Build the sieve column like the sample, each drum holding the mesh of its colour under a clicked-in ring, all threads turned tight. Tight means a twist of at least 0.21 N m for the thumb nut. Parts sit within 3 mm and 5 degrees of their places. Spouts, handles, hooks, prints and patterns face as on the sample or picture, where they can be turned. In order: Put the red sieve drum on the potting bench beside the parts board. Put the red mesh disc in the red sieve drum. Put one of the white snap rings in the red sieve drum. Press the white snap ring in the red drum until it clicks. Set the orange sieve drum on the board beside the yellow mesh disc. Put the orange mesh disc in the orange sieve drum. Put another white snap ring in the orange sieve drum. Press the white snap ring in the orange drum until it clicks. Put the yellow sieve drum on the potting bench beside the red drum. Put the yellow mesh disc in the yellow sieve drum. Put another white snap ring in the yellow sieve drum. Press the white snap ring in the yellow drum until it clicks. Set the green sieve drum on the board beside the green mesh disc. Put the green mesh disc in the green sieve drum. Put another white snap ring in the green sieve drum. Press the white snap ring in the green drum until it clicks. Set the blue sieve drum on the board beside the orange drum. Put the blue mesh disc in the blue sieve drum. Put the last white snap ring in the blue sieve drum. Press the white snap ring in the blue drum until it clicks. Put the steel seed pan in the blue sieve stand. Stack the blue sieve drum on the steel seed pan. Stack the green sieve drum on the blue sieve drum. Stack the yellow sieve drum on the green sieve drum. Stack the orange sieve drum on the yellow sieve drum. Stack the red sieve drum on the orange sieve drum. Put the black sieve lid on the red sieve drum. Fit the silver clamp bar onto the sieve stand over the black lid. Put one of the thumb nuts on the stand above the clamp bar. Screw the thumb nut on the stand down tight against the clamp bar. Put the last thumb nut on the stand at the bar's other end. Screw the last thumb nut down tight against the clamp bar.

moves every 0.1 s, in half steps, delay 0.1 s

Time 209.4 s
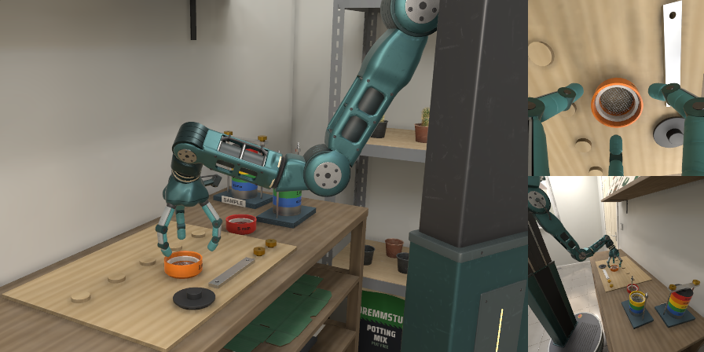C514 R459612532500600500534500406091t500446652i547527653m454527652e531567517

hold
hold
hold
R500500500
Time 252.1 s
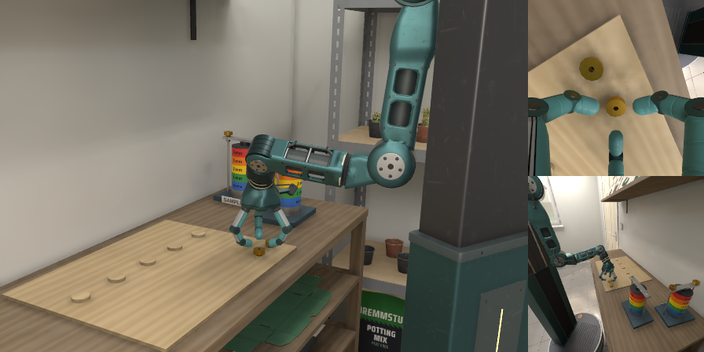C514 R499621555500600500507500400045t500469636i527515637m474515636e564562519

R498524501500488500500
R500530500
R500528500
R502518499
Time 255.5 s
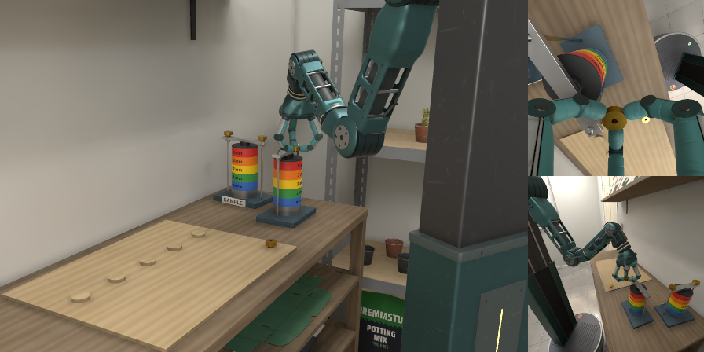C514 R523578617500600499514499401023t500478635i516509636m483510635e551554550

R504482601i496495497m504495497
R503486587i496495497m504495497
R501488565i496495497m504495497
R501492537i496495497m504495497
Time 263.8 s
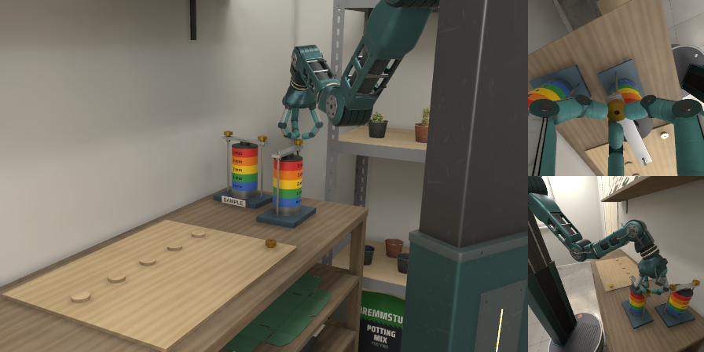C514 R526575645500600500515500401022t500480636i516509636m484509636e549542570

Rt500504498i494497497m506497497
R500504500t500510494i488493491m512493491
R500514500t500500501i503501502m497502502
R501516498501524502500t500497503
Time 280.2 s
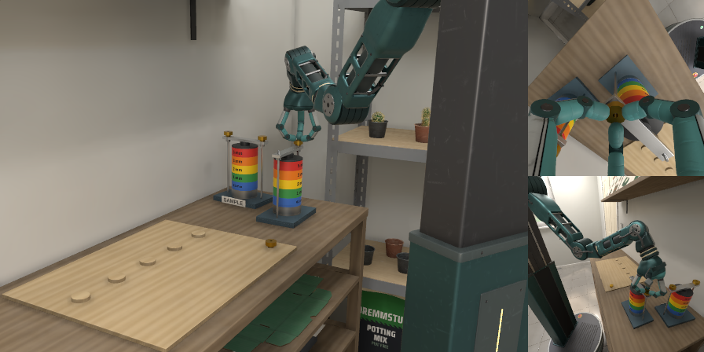C514 R526577645499600500474500403018t500482635i515509636m485508636e547541570

R498510501499618498500
R498510501498618499500t500499502i501500502m499501502
R498510501498618499500
R500508500499610496500m498501502
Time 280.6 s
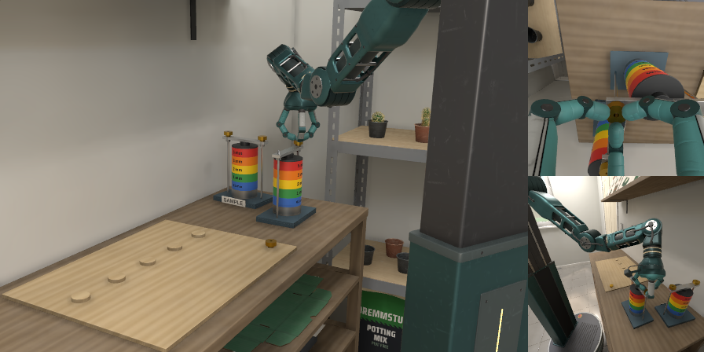C514 R526577645498600500412499453018t500483635i515509635m486508636e540531577

R500500500499572496500t500499503
R501492502499522498500
R500492500498462501500i502501502m498501502
R502494499500414500500t500499501i501500500m499500500
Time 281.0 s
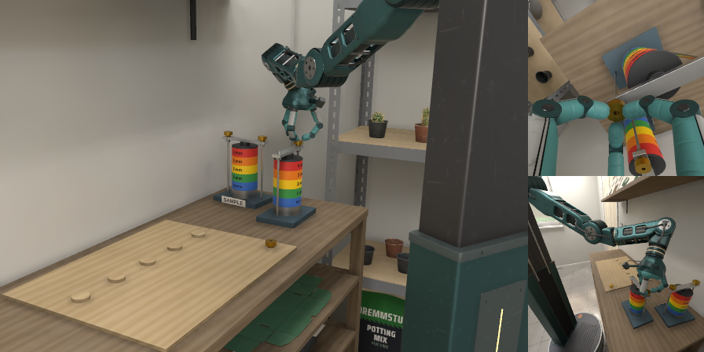C514 R526576645499600500401499488020t500482638i515509637m484509637e537521584

R503498495500390500500t500500499i500500499m500500499
R503498497502386499500
R502500499502386499500m501500499
R502502499502386499500
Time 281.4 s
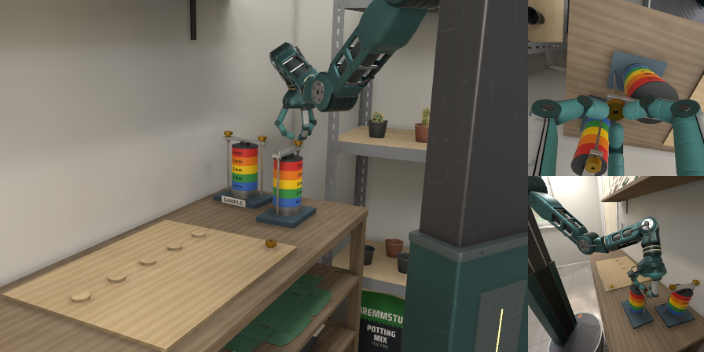C514 R526576645499600500437499422020t500482637i516509637m484509637e541534575

R500502500500386500500t500500499
R502500501500392500500
R502498501502432499500
R502498499502474501500
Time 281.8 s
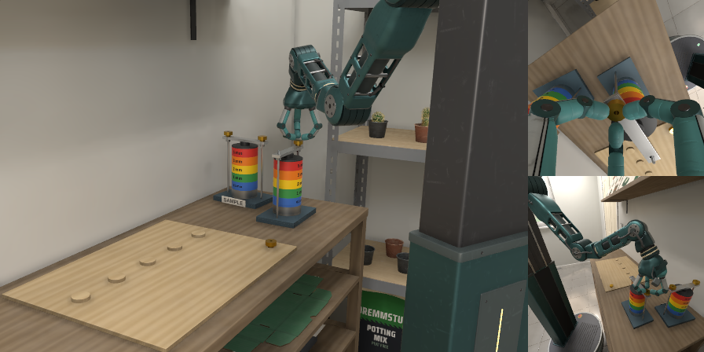C514 R526576645500600500510500400020t500482636i516509636m484509636e548541570

hold
R498502501498500501500
R498502501
R500500500
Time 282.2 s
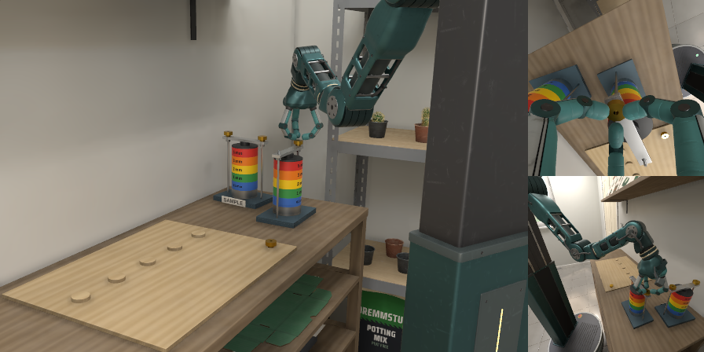C514 R526576645500600500515500401020t500482636i516509636m484509636e549542570

hold
R500508500
R500518500500508500500
R500516500499546498500
R499510498499588498500
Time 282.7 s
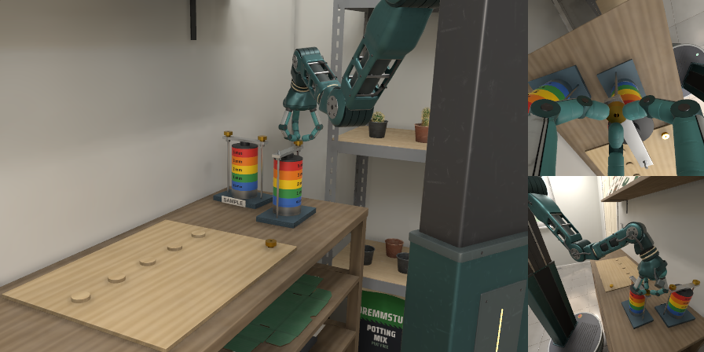C514 R526577645499600500512500401020t500482636i516509636m485509636e549542570

R498508501499610498500
R498508501499616498500t500501500i501500502m500500502
R498508501499616498500
R498508501499616498500t500503499i498499500m502499500
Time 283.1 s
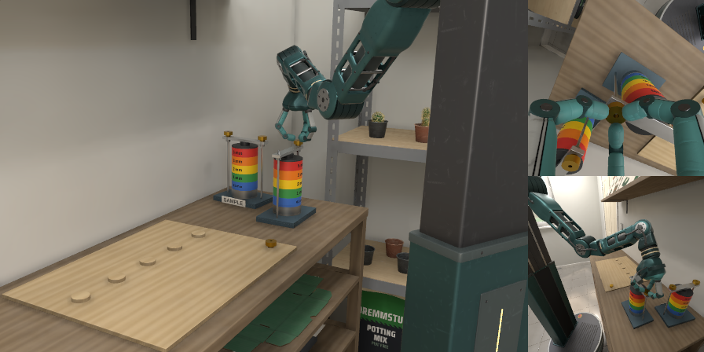C514 R526577645499600500437499422019t500481637i515509635m485509635e541535575

R499508502499616498500t500506496i494496496m506497496
R499506502499610498500t500508495i492495495m508495495
R498498501499572498500t500506496i494496496m506497496
R497486497498520499500t500504498i498499500m501499500
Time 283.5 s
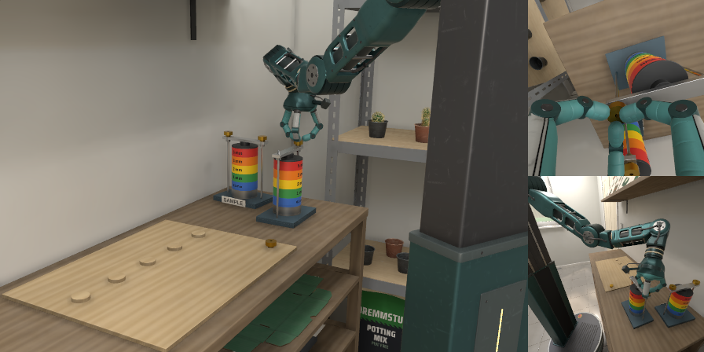C514 R526578645499600500402499482011t500483635i511506632m490506633e537523582

R494484495500460500500t500498502i507504505m493504505
R494490495500412500500t500497502
R500498494500390500500
R502500499500386500500
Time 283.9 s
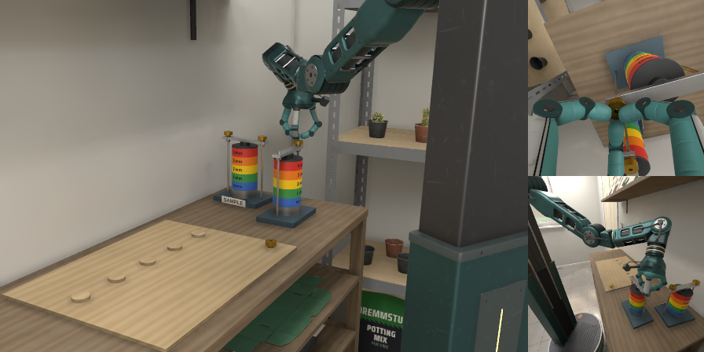C514 R526576645500600500407499464014t500484636i513507635m487507635e538527580

R505502503500386500500
R503502503500384500500
R502500499500384500500
R501500498502394501500
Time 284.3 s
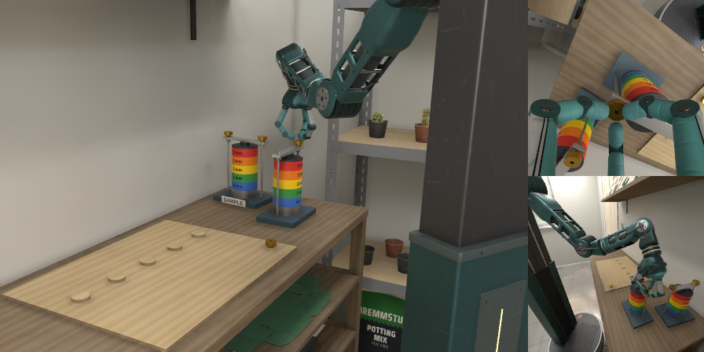C514 R526576645500600499464499407019t500482637i515509636m485509636e544539572

R499508498502432501500
R500518500500480500500
R500516500498542501500
R502510499498590501500
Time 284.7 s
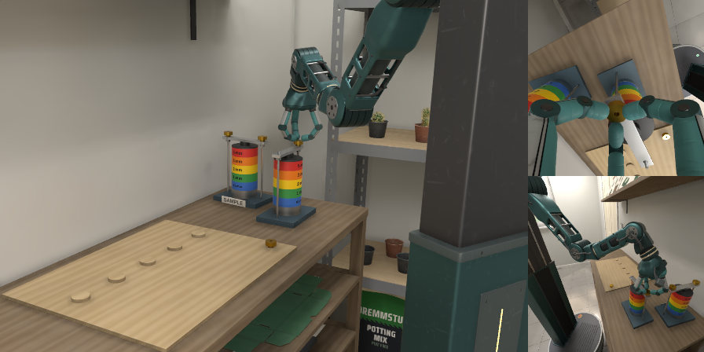C514 R526577645500600500513500401019t500482636i515509636m485509636e549542569

R500508500499612498500
R498508501499616498500i501501502m499500502
R498508501499618498500
R498508501499618498500t500501500i502501503
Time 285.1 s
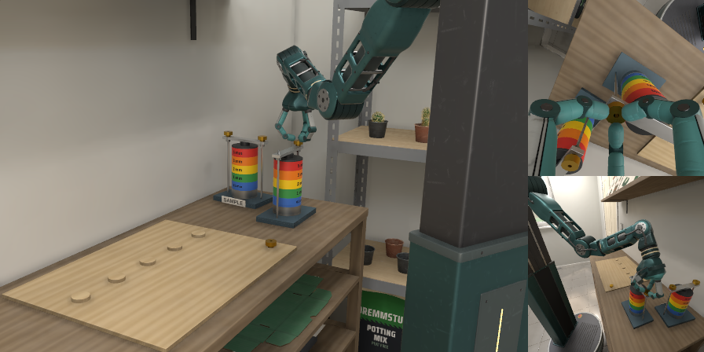C514 R526577645499600500446499416018t500482637i514508635m485508635e543537573

R499508502499618498500m498501503
R499506502499610498500
R501498502499572496500
R501490502499522496500i502501503
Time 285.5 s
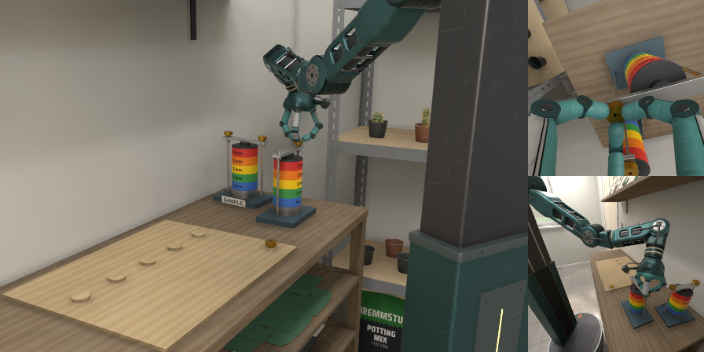C514 R526577645499600500402499482018t500482637i515508635m486508635e537523582

R498492501499460498500m498501502
R499496498500412500500i501500500m499500500
R503498495500390500500i499500499m500500499
R503496497500386500500
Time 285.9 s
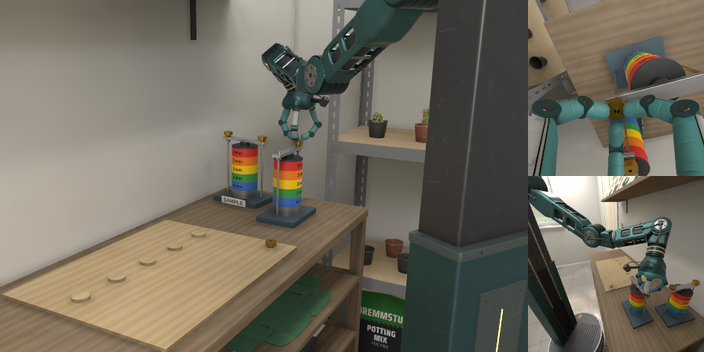C514 R526576645500600500407500463020t500482637i516509638m484509638e538527580

R502498499500386500500m501500499
R502502501500386500500
R502502501500386500500i500500499
R502502499500394500500
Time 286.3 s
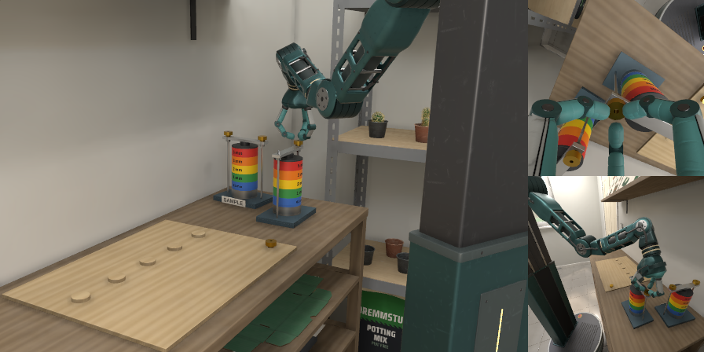C514 R526576645500600499464499407019t500483637i516509637m484509637e544539571

R500508500502432501500
R500516500501480502500
R499514498500542500500
R501510498498588499500
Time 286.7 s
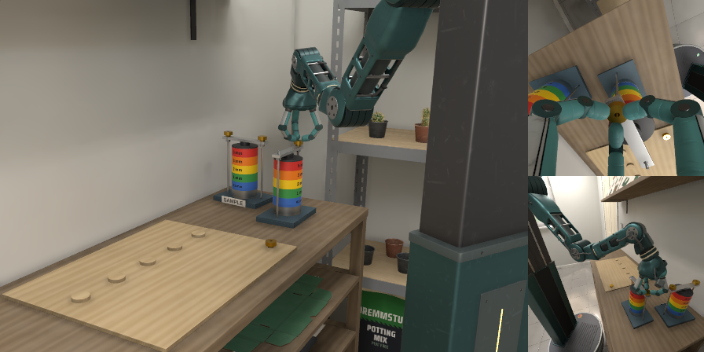C514 R526577645499600500513500401019t500483637i516509636m485509636e549542569

R500510500498612499500
R500508500499618498500i501500502
R498508501499618498500
R498508501499618498500m499501502
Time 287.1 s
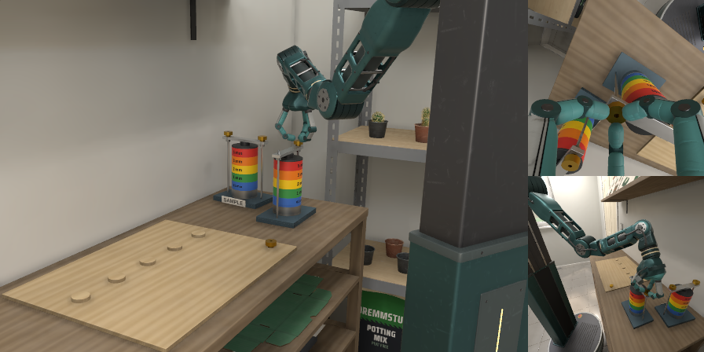C514 R526577645499600500446499416019t500482637i515509635m485509635e543537573

R498508501499618498500
R498506501499612498500
R498498501499572496500i501501503m498501503
R499490502499522496500t500501499
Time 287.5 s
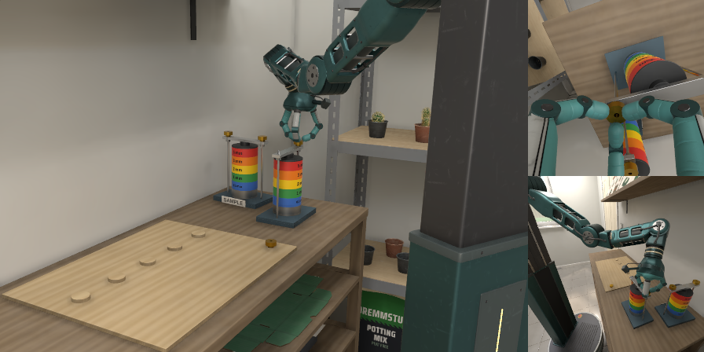C514 R526577645499600500402499482018t500482637i515509635m485508635e537523582

R498490501499460498500
R499494498500414500500m499500500
R503498495500390500500i500500499m501500499
R503498497500386500500
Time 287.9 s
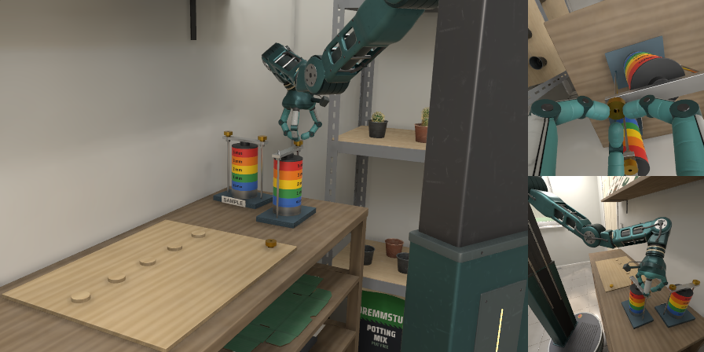C514 R525576645500600500407499463020t500483636i516509638m484509638e538527580

R504500499500386500500
R502502501500386500500
R501502502500386500500m500500499
R502500501502392499500
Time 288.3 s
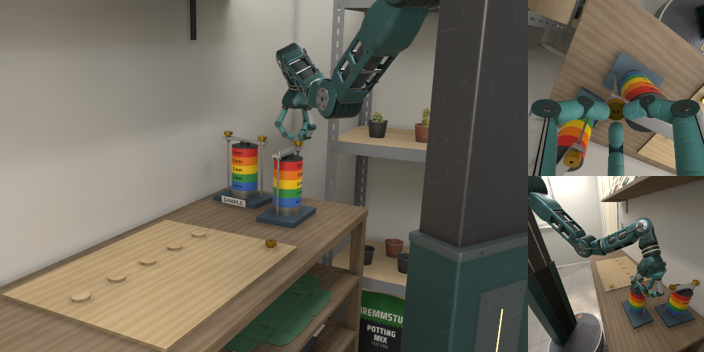C514 R526576645500600499464499407019t500483636i516509637m484509637e544539572

R502498499502432501500t500500501
R502500499501474502500
hold
R498502501500500500500
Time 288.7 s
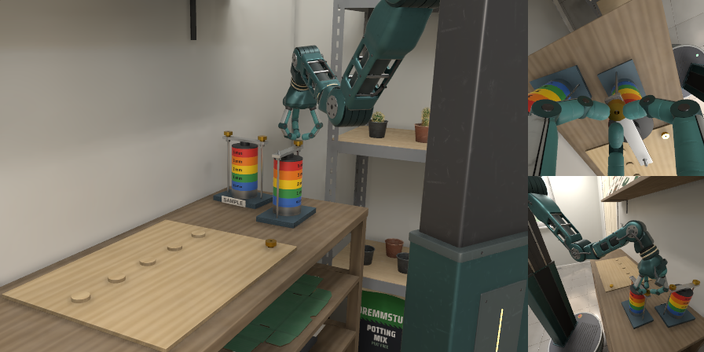C514 R526576645500600500514500401019t500483637i516509637m484509636e549542570

hold
R501510498
R503516497500508500500
R503514497498546499500
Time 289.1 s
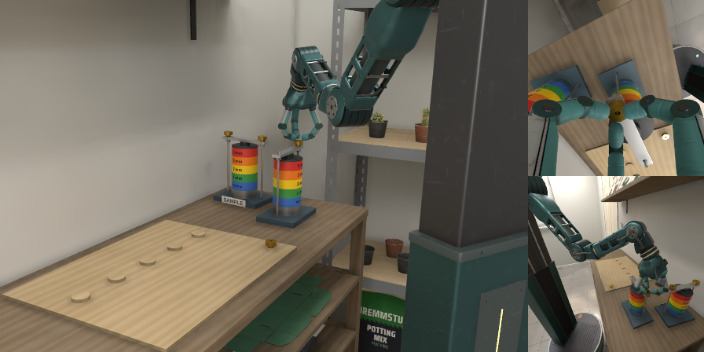C514 R526576645500600500515500401019t500483637i516509637m484509636e549542569

R501512498498588499500t500499500
R499510498498612499500
R499510498499616498500m500500501
R500510500499616498500
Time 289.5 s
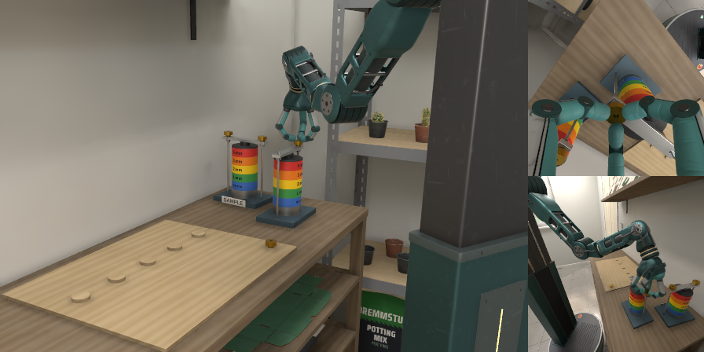C514 R526577645499600500464500407018t500483635i515509636m484509636e545539571

R498508501499616498500t500498502
R499508502499618498500m500500502
R501508502499610498500
R502500501499572498500i501501502
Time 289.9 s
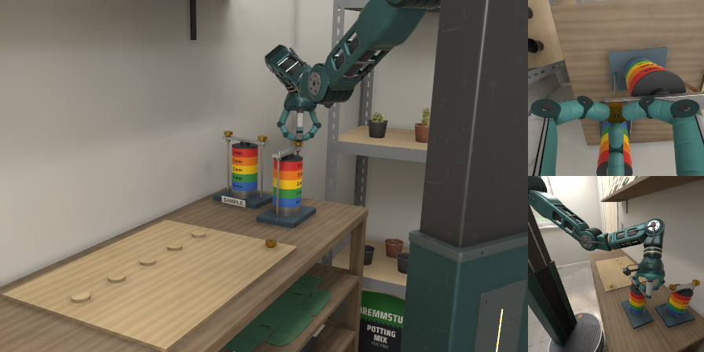C514 R526577645499600500407499463018t500483635i515509636m485509636e538528579

R502492501498522499500t500498502
R501492502498460501500t500498502
R500494500500412500500t500500501
R501498496500390500500t500501499i500500499m500500499
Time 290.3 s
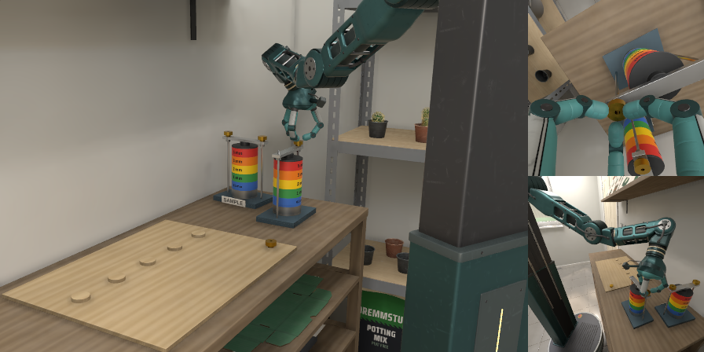C514 R526576645499600500402499481020t500481637i516509637m485509637e537523582

R501498496500386500500
R501500498500386500500
R502500499500384500500
R502500501500384500500
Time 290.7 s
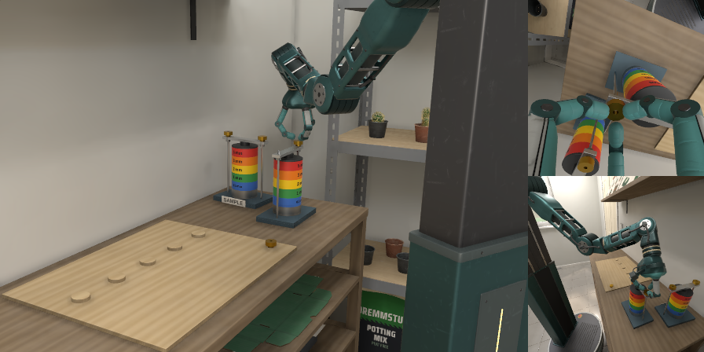C514 R526576645500600499445499416019t500482636i516509636m485509636e543537573

R502502501502392499500
R502510499502432501500
R502516499501482502500
R500514500498542501500
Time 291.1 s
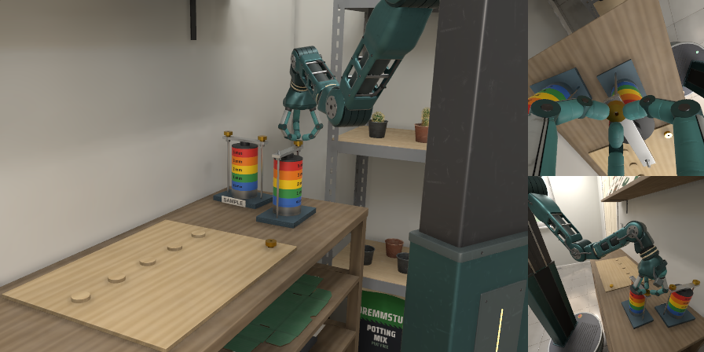C514 R526577645500600500513500401019t500482636i516509636m485509636e549542569

R499510498498588499500
R500510500498612499500t500500501i500500501
R500510500499616498500
R500510500499618498500m499500501
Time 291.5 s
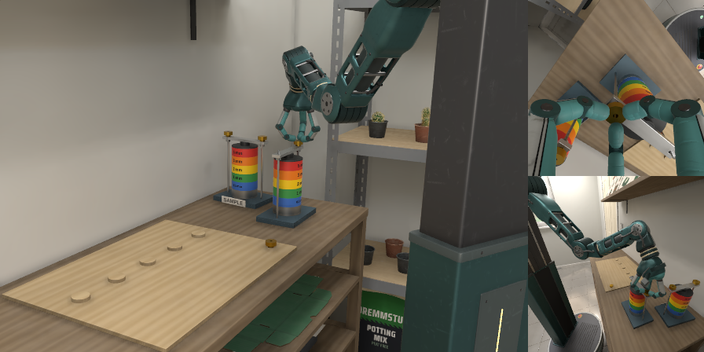C514 R526577645499600500465499406019t500482635i516509636m485509636e545539571

R498510501499618498500t500499502
R499510502499618498500m499501502
R499508502499612498500i500500502
R500500500499572496500
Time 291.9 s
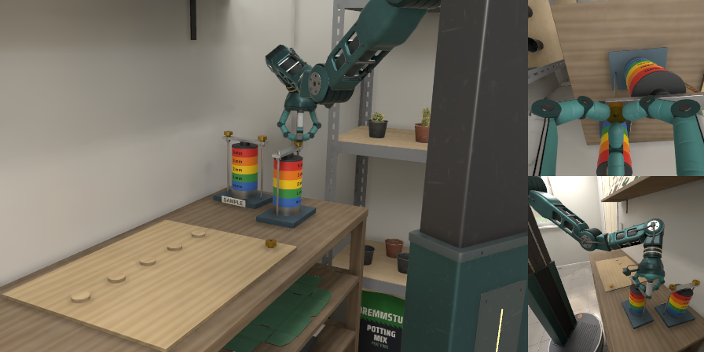C514 R526577645499600501404499472018t500483635i515509636m485509636e537524582

R500492500497522497500t500498503
R500492500498462499500
R502494499500414500500t500499501
R503498495500390500500t500500499i500500499m500500499
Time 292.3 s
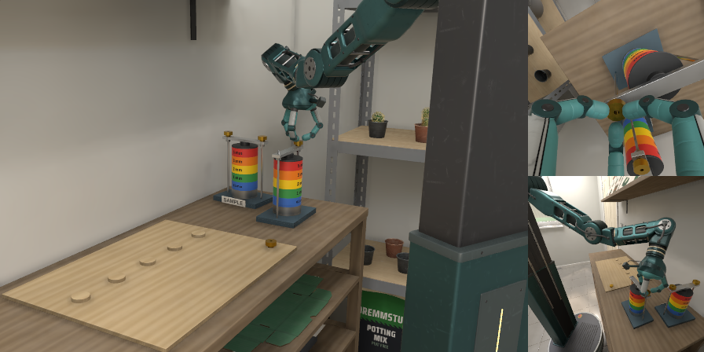C514 R526576645500600499402499481020t500481638i515509637m484509637e537523582

R503498497500386500500t500501498
R502500499500386500500
R502500501500386500500
R502500501500386500500
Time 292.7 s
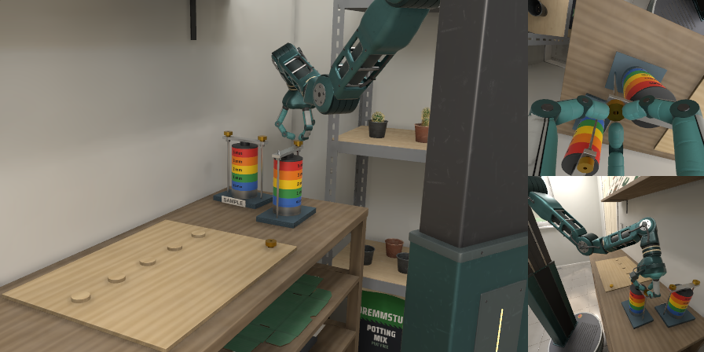C514 R526576645500600499446499416019t500482637i515509637m484509636e543537573

R502502501502394501500
R502510499502432501500
R501516498500480500500
R499514498498542501500
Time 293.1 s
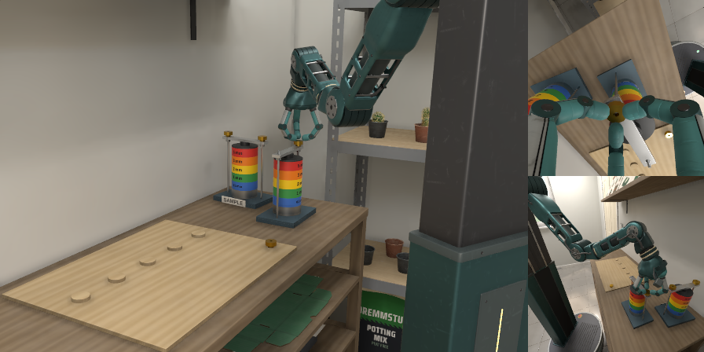C514 R526577645500600500513500401019t500482636i515509636m484509636e549542569

R499510498498588501500
R498510499498612499500t500500501
R498510501499618498500
R498510501499618498500m500500501
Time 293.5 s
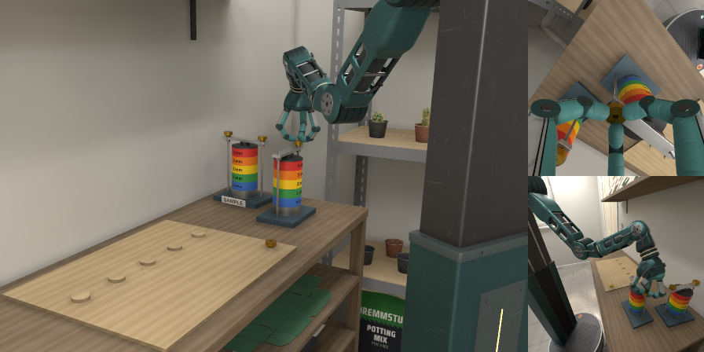C514 R526577645499600500465499406019t500482636i515509636m484509636e545539571

R498510501499618498500
R498510501498618499500t500499502i501500502m500500502
R498508501499610498500
R500498500499572496500
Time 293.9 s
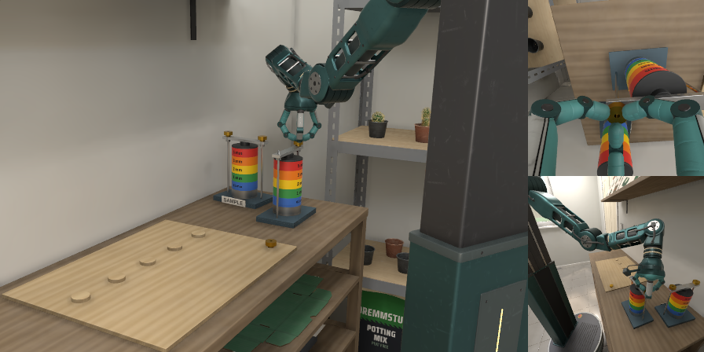C514 R526577645499600500407499463018t500482636i515509635m485508635e538528580

R500490500499522496500
R500492500499462498500m498501502
R500494500500414500500t500500499m499500500
R503498497500390500500i500500499
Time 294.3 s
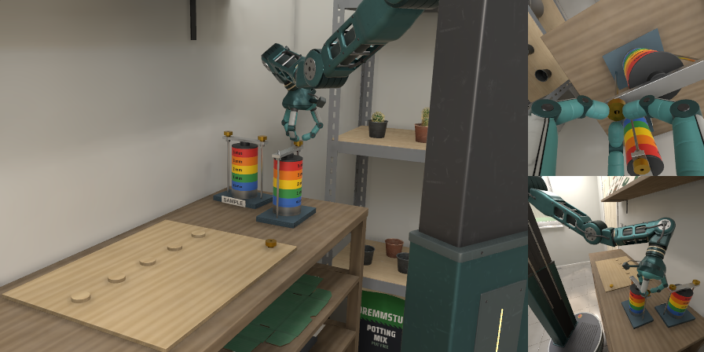C514 R526576645500600500402500481019t500482637i516509637m485509637e537523582

R503498497500386500500m500500499
R503500497500386500500
R502500499500384500500
R502500501500386500500
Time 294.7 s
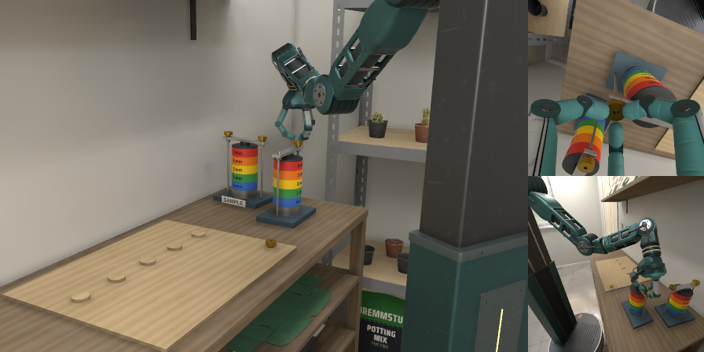C514 R526576645500600499446499416020t500482636i516509636m485509637e543537573

R502500501502394499500
R500500500502432499500
hold
hold
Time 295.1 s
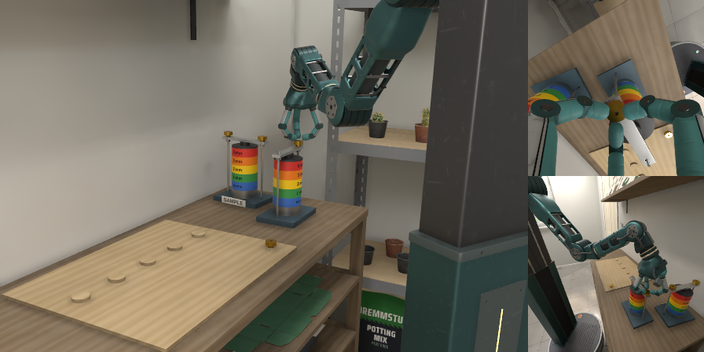C514 R526576645501600500512500401020t500482636i516509636m485509637e549542569

R500502500500500500500
hold
hold
R502508499499500502500
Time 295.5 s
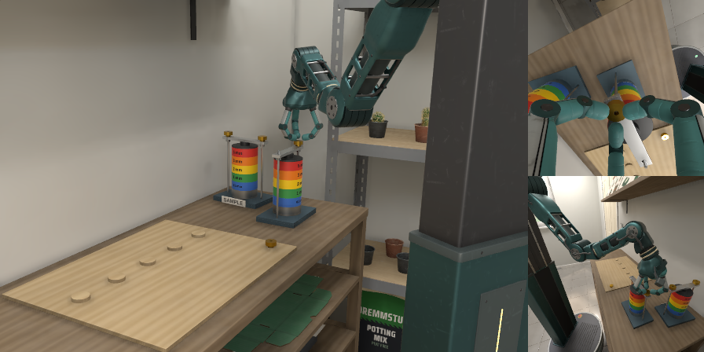C514 R526576645501600500515500401020t500482636i516509636m485509637e549542569

R500516500499508502500
R500514500498546501500
R499510498498588499500
R498508501499612498500t500500501
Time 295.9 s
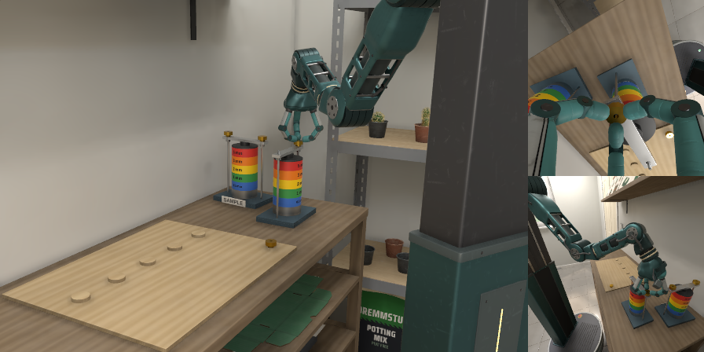C514 R526577645499600500502500400019t500482636i516509636m485509636e549542569

R498508501499616498500
R498508501499616498500t500500502
R498508501498616499500i499499500m499501502
R499508502498616499500
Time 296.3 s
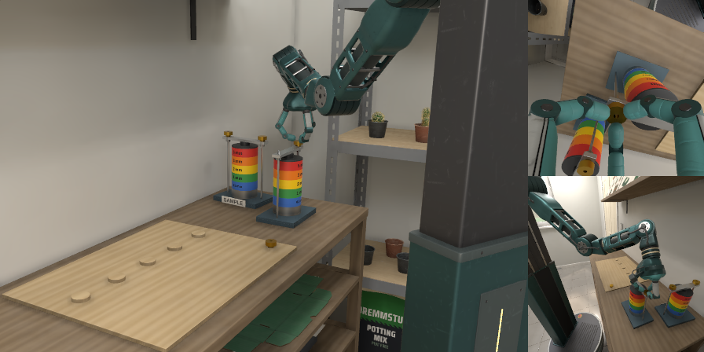C514 R526577645499600500429499429019t500483635i516510637m485509635e541535574

R499506502498610499500
R499498502499572496500t500498503i498499499
R499490502499522498500i497498499m498501502
R499490502500460500500i497498498
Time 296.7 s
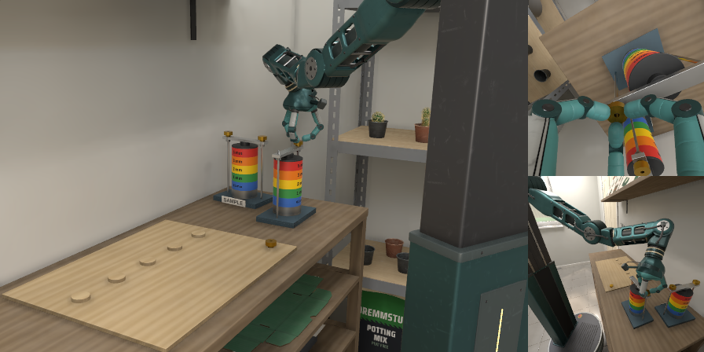C514 R526577645499600500400499492020t500483636i517510638m485509636e537521584

R502494499500412500500m499500500
R503498495500390500500t500501499i500500499m501500500
R501498496500386500500i501500500m501500499
R502500499500384500500
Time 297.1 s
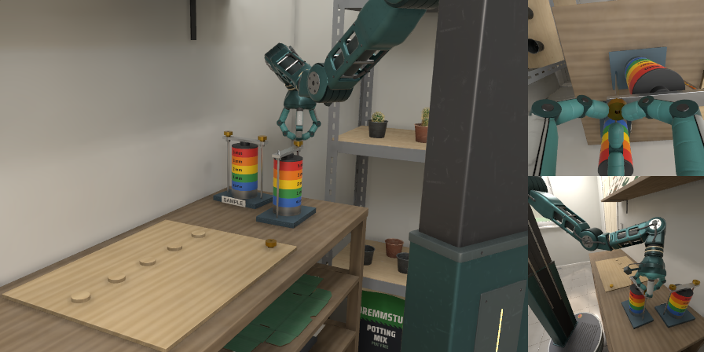C514 R526576645499600499416499445020t500481638i514508636m484509637e539531577

R502502501500384500500t500500499
R502502501500386500500
R502502499502394501500
R502508499502432501500
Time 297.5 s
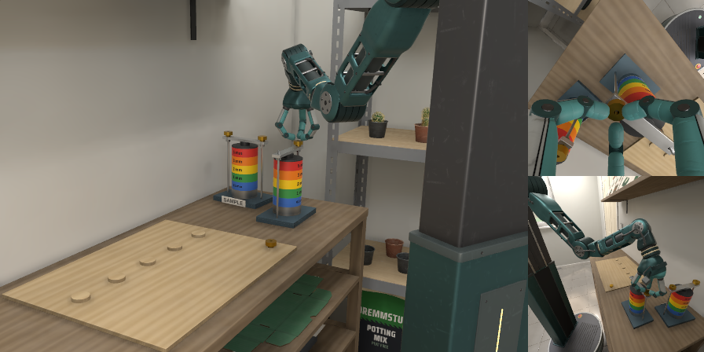C514 R526576645500600499484499401019t500482637i515509636m485509636e547540571

R500516500500482500500
R499514498498542501500
R499510498498588501500
R499510498498612499500
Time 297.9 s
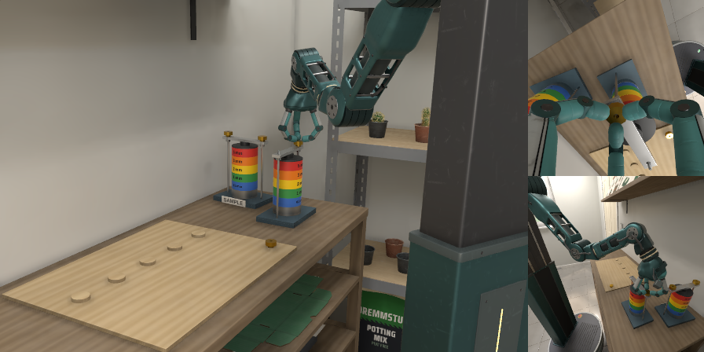C514 R526577645499600500502500400019t500482636i515509636m485509636e549542569

R498508501498616499500i501500501
R498508501499618498500
R498508501499618498500t500499502m499500502
R498508501499618496500i501500502
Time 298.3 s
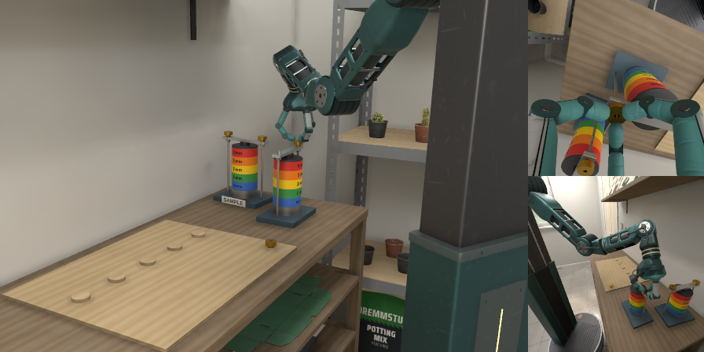C514 R526577645498600500430499429018t500483635i515509635m485509636e542535574

R500506500497610497500
R500498500497570497500t500499503
R500492500499522498500m498501502
R500492500500462500500
